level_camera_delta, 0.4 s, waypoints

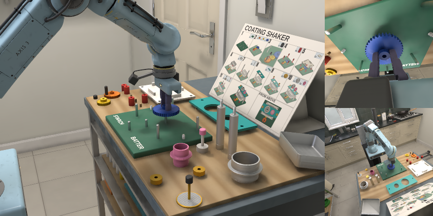R -3 416 1054, 0 100 0, 40 0 -92, 23. Camera 1367, -1 38 93, 100 2 0

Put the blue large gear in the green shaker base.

R499506501500500500477
